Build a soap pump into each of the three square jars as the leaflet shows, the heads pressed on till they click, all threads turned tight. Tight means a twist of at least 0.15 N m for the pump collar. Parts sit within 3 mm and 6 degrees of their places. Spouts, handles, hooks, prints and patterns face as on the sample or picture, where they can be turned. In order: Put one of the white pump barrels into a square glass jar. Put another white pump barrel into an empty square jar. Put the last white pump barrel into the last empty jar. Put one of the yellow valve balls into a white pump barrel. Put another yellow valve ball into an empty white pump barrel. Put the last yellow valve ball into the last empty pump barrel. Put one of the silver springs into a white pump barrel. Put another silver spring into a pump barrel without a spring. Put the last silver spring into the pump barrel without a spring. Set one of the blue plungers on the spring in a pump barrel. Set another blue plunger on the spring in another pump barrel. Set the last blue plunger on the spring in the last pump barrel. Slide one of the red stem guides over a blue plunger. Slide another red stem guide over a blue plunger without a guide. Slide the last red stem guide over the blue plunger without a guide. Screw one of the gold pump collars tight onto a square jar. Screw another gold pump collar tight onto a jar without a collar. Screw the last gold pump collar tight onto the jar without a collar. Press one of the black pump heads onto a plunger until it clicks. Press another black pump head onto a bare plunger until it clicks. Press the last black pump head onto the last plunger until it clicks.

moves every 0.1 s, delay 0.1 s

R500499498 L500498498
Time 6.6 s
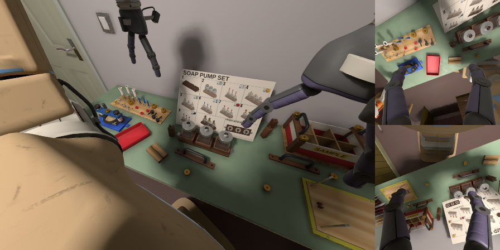C548 R542540277500600500428500569126t500426646i500574647e556474219 L463545362500600500573500431126t500575646i500426647e432477316 E543548

R500497498 L500496498
R500490498e499495505 L500490498e501492501
R500482498e500488507 L500482498e500484502
R499475498e497482507 L500474498e501477501
R500472498e492481506 L500471498e505476499
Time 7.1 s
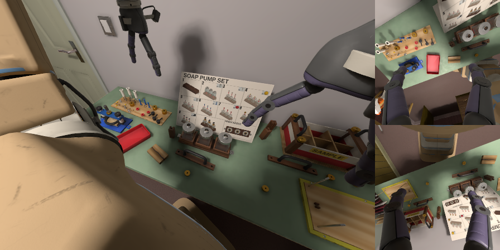C548 R542539277500600500428500569126t500426646i500574647e556476221 L464545362500600500573500431126t500575646i500426647e432478316 E543548

R500472498e492481505 L500471499e504476499
R500476498e495482505 L500475499e502478501
R500476499e495481505 L500475499e502478502
R500477498e496481504 L500476498e501479502
R500478498e498480502 L500477498e501479502
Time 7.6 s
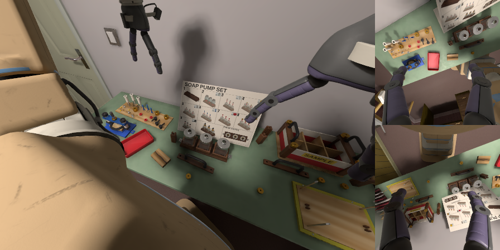C548 R543538279500600500428500569126t500426646i500574647e555478224 L465544363500600500573500431126t500575646i500426647e434477317 E543548

R500481498e501480502 L500480498e499480503
R501487498e505484503 L500486499e498484504
Le499493504
hold
hold
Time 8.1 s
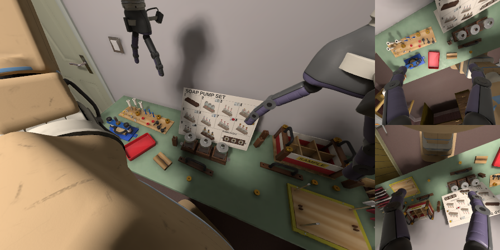C548 R544541279500600500428500569126t500426646i500574647e558478225 L466546364500600499573500431126t500575646i500426647e434477318 E543548

hold
hold
hold
L499498498500499500500
L495498498500497499500
L490499498500494497500
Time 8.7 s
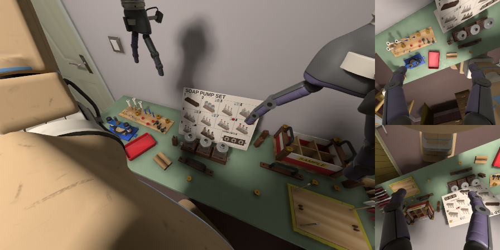C548 R544540279500600500428500569126t500426646i500574647e557478225 L465546364500600500573500432126t500575646i500426647e433477318 E543548

L485500497500490496500
R499499498 L481502496499487494500e478507497
L479504494497485493500e474509496
L478507493496483492500e470513496
L478510492495482492500e467517497
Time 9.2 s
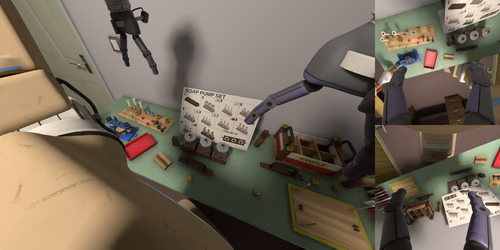C548 R544540279500600500428500569126t500426646i500574647e557478225 L457547363510599498585490449126t500575646i500426647e420482316 E543548

L480515489494481490500e464523497
L484519487492481489500e464528498
L490524485489481488500e465534501
L498527483487482488500e469538504
L507530482485484488500
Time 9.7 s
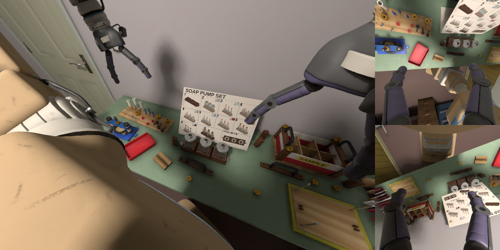C548 R544540279500600500428500569126t500426646i500574647e558478225 L449556358529595492593470480126t500575646i500426647e404493315 E543548

L516531482484486489500
L524531482484489490500e486548515
L531531483483492490500e494550520
L537529484483495492500e503549525
R500499498 L543528484484497494500e511545527
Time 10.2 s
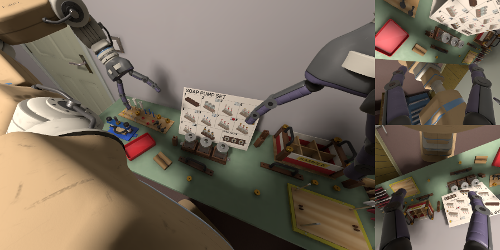C548 R544540279500600500428500569126t500426646i500574647e558478225 L459573349551582475586451513126t500575646i500426647e394518321 E543548

L548526484485500497500e521538531
L550522484487502500500
L549517483490504503500e535523532
L546513483493505506500e540516531
L543510484497506509500e543503529
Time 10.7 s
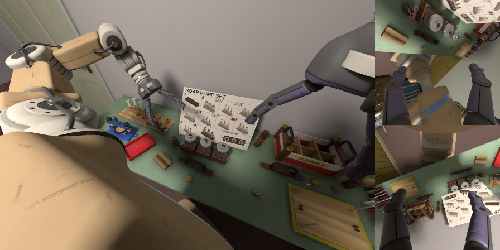C548 R544541279500600500428500569126t500426646i500574647e558478225 L486587340552571453585455525126t500575646i500426647e410539339 E543548

L536508487501505512500e542487524
L529504490504504513500e541478518
L522502495507503514500e540472514
L515501501510502515500e538470510
L509499508513499515500e534465504
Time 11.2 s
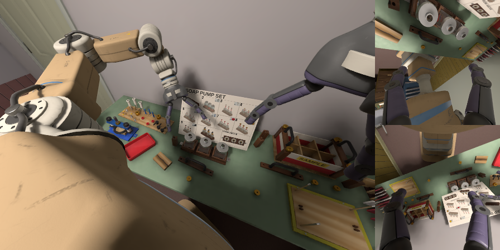C548 R544540279500600500428500569126t500426646i500574647e557478225 L500590335533581452595472517126t500575646i500426647e427530348 E543548

L504496513514497514500e529463499
L500493517515496513500e525465496
L497491520516495512500e522466493
L495489521515495510500e519468491
L493487520514494509500e515470489
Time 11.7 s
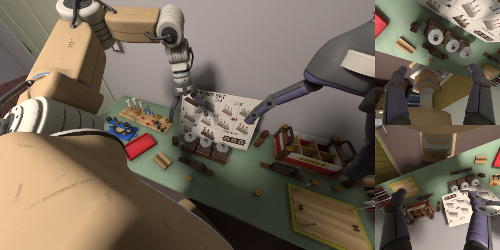C548 R544540279500600500428500569126t500426646i500574647e557478225 L501589345511597477598493518126t500575646i500426647e443509346 E543548

L493486519513494508500e512474489
L493487517511495506500e510479490
L494488514509496504500e507484492
L495491510507496503500e505488494
L497494505504497502500
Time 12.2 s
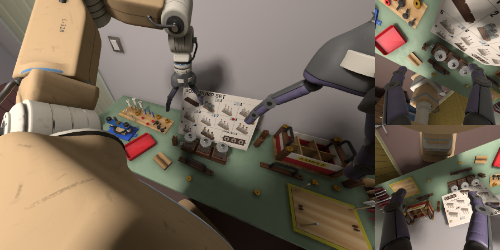C548 R544540279500600500428500569126t500426646i500574647e557478225 L498583355502600496596499526126t500575646i500426647e446500342 E543548

L498496501502499501500
hold
hold
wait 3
L500498497
L500497496
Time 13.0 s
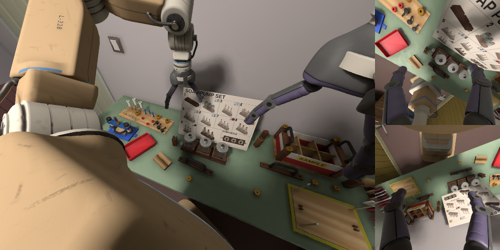C548 R544540279500600500428500569126t500426646i500574647e557478225 L497582357500600500596500529126t500575646i500426647e446498341 E543548

hold
hold
hold
B500502500
B501511503
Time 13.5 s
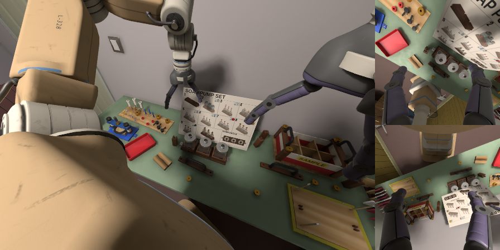C548 R544540279500600500428500569126t500426646i500574647e557478225 L497582356500600500596500529126t500575646i500426647e446498341 E543548

L500499499 B503525507
L498500501500500500500 B505540511
B506547512
B506548512
B504537510
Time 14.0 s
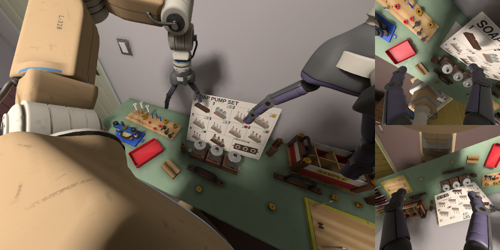C548 R544540280500600500428500569126t500426646i500574647e558478223 L497582357500600500596500529126t500575646i500426647e448498339 E543548

B502522506
hold
hold
hold
hold
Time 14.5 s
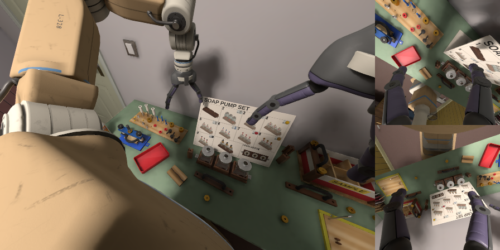C548 R545540279500600500428500569126t500426646i500574647e558477225 L497582356500600500596500528126t500575646i500426647e447498341 E543548

hold
hold
hold
hold
E494494
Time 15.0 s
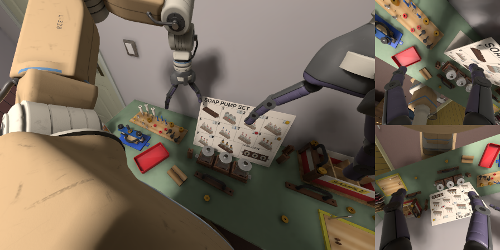C548 R544540279500600500428500569126t500426646i500574647e557478225 L497582356500600500596500529126t500575646i500426647e447498341 E543548

L499499499 E482482
E474473
E477476
hold
hold
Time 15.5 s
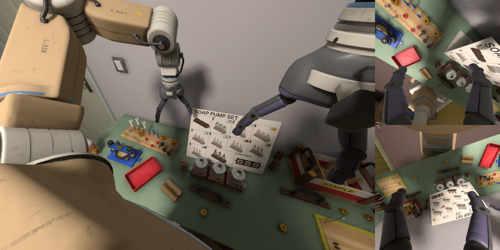C543 R539542282500600500422500562126t500426646i500574647e557480229 L486584354500600500593500537126t500575646i500426647e437500334 E538543

hold
hold
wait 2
R504504495 L496501502500498500500t500496500i500505500
R509509491500501500500e521499497 L491504505500497500500t500488500i500512500
R519517484500504500500e537498491 L486508508500494500500t500488500i500512500
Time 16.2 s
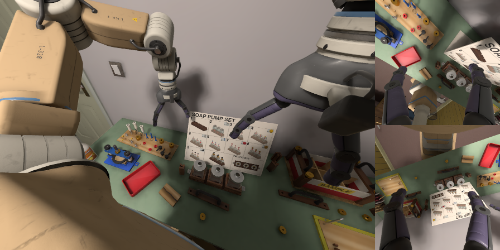C542 R539543282500600500421500561126t500426646i500574647e559480230 L484585354500600500592500539126t500574646i500427647e435500334 E538542

R527524478500506500500e546498485 L484509509500492500500t500490500i500511500
R534527472500507500500e549500481 L483510510500491500500t500493500i500511500
R538527468500509500500e550504479 L482510511501490500500t500495500i500511500
R540524466500511500500 L482510511501488500500t500495500i500511500
R542520465500512500500 L482509511501488500500t500494500i500511500
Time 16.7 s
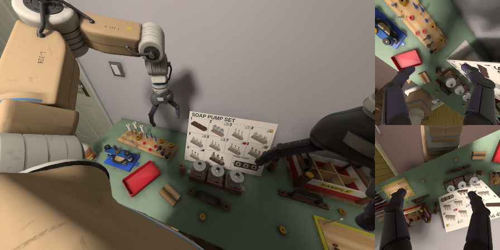C542 R553555271500600500428500570126t500426646i500574647e582480221 L475590360500600499586500551095t500558646i500446647e429505335 E538542

R544516465500513500500 L482510511500487501500t500493500i500511500
R544513464499513499500e534510467 L483510510500486501500t500492500i500511500
R544509464499512499500e524504460 L483510510501485500500t500492500i500512500
R544506464499511500500e520504458 L482509510501485500500t500492500i500512500
R544502464500511500500 L482509511501485500500t500492500i500512500
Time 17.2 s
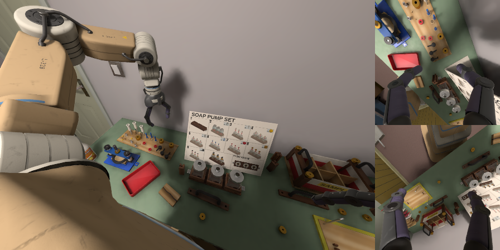C542 R576564253500600500446500584126t500426646i500574647e603485204 L466596367500600499571500571069t500547646i500462647e424510336 E538542

R546501463500511499500e515508458 L483510511500484500500t500492500i500511500e494514504
R542500466499508499500e507505462 L483510511500484500500t500489500i500506500
R537498470499506499500e505506468 L482510511501483500500t500488500i500505500
R527498478499504499500e504506479 L483510511501483500500t500487500
R518498486 L483510511500484501500t500496499i500508498
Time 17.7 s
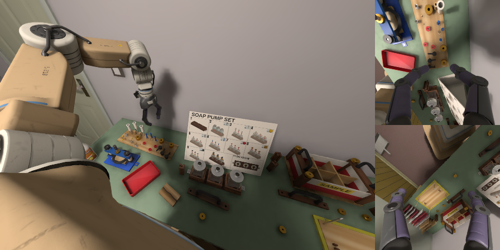C542 R598565236499600500460499592126t500426646i500574647e610490182 L457602373501600500547500588041t500533647i500475647e420516337 E538542

R509498493500501499500 L482510511500484501500t500488496i500520493
R503498498500501499500 L482509511501484500500t500497500i500499500
L482510511501484500500e496513502
R499499499 L482510511501485500500t500503502
L482510511500486500500
